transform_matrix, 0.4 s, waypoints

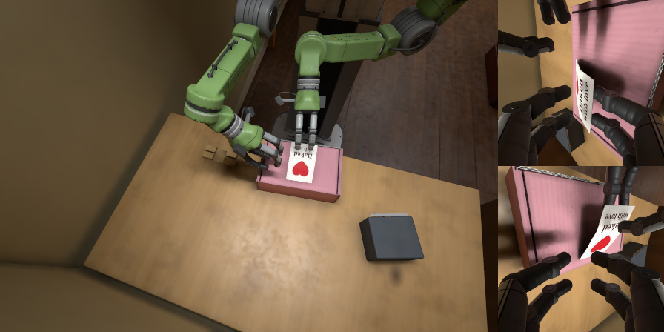R 515 -82 949, -3 62 -78, -12 78 62, 22, tips 18 -19 146, 18 19 146, -18 19 147, -18 -19 147. L 438 -4 944, 74 19 -64, -64 -7 -76, 22, tips 18 19 147, 18 -19 147, -18 -19 147, -18 19 147. Base. Camera 821 -8 1561, -39 -19 -90, -31 95 -6
right matrix: -0.992 -0.120 -0.026 0.515 -0.110 0.775 0.622 -0.082 -0.055 0.620 -0.782 0.949; gripper: 0.022; thumb: 0.018 -0.019 0.146; index: 0.018 0.019 0.146; middle: -0.018 0.019 0.147; ring: -0.018 -0.019 0.147
left matrix: 0.186 -0.642 0.744 0.438 -0.980 -0.065 0.189 -0.004 -0.073 -0.764 -0.641 0.944; gripper: 0.022; thumb: 0.018 0.019 0.147; index: 0.018 -0.019 0.147; middle: -0.018 -0.019 0.147; ring: -0.018 0.019 0.147
base: 0.000 0.000 0.000

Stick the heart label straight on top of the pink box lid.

right matrix: -0.992 -0.118 -0.034 0.515 -0.114 0.776 0.620 -0.081 -0.047 0.619 -0.784 0.949; gripper: 0.023; index: 0.018 0.019 0.147; ring: -0.018 -0.020 0.147
left matrix: 0.182 -0.641 0.745 0.432 -0.981 -0.069 0.180 -0.006 -0.064 -0.764 -0.642 0.930; ring: -0.018 0.018 0.146
